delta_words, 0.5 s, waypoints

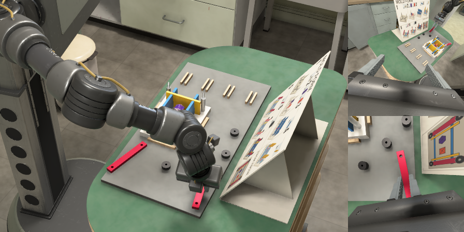R 67 1199 1002, 10 93 35, 96 0 -28, 18. L 173 951 1703, 22 59 -78, -96 0 -28, 110. Base. Camera 1246, 0 68 73, 100 1 0

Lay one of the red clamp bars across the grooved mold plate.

R left 8 up 68 away 73 cw 21 close 18 L away 1 B500500500
